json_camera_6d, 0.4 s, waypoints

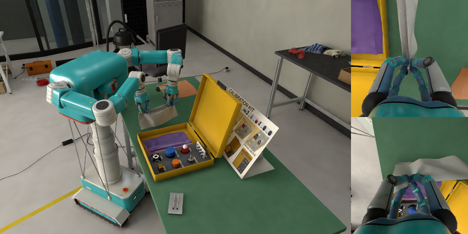R -177 -35 1505, 11 80 59, 94 11 -33, 2, tips 0 -9 123, 9 0 122, 0 6 121, -9 0 122. L -31 -78 1566, -10 85 52, -94 -25 22, 5, tips 0 8 120, 9 0 120, 0 -11 121, -7 0 120. Base. Camera 952, -1 -83 -56
{"right": {"position": [-0.177, -0.035, 1.505], "rotation": [0.327, -0.594, 0.735, 0.939, 0.114, -0.325], "gripper": 0.002, "thumb": [0.000, -0.009, 0.123], "index": [0.009, 0.000, 0.122], "middle": [0.000, 0.006, 0.121], "ring": [-0.009, 0.000, 0.122]}, "left": {"position": [-0.031, -0.078, 1.566], "rotation": [-0.323, 0.468, -0.822, -0.940, -0.255, 0.225], "gripper": 0.005, "thumb": [0.000, 0.008, 0.120], "index": [0.009, 0.000, 0.120], "middle": [0.000, -0.011, 0.121], "ring": [-0.007, 0.000, 0.120]}, "base": [0.000, 0.000, 0.000]}

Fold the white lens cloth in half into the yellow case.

{"right": {"position": [-0.166, -0.006, 1.487], "rotation": [0.402, -0.574, 0.714, 0.909, 0.154, -0.387], "gripper": 0.000, "thumb": [0.000, 0.007, 0.112], "index": [-0.014, 0.000, 0.107], "middle": [0.000, -0.014, 0.107], "ring": [0.013, 0.000, 0.107]}, "left": {"position": [-0.014, -0.043, 1.536], "rotation": [-0.402, 0.442, -0.802, -0.910, -0.291, 0.296], "gripper": 0.000, "thumb": [0.000, -0.002, 0.114], "index": [-0.009, 0.000, 0.109], "middle": [0.000, 0.008, 0.110], "ring": [0.009, 0.000, 0.109]}, "base": [0.000, 0.000, 0.000]}
